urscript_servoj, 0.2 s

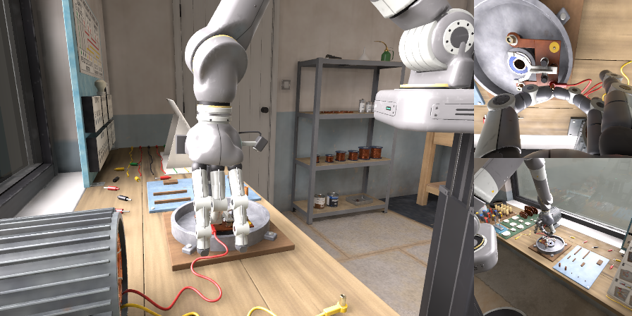R joints -19 45 20 106 -38 36 -71, 502 314 61, 4 3 -100, -50 87 0, 1, tips 0 -14 158, 30 95 177, 0 10 160, -30 94 176. Torso joints 901. Base. Camera 339 792 286, 23 -95 -22, -97 -23 0
servoj([-0.3319, 0.7850, 0.3574, 1.8540, -0.6634, 0.6261, -1.2375])
rq_move(254)
set_thumb([0.000, -0.014, 0.158])
set_index([0.030, 0.095, 0.177])
set_middle([0.000, 0.010, 0.160])
set_ring([-0.030, 0.094, 0.176])
set_torso([0.901])
set_base([0.000, 0.000, 0.0000])

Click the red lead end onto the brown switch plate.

servoj([-0.3312, 0.7827, 0.3580, 1.8555, -0.6631, 0.6265, -1.2378])
rq_move(248)
set_thumb([0.000, -0.016, 0.158])
set_middle([0.000, 0.013, 0.160])
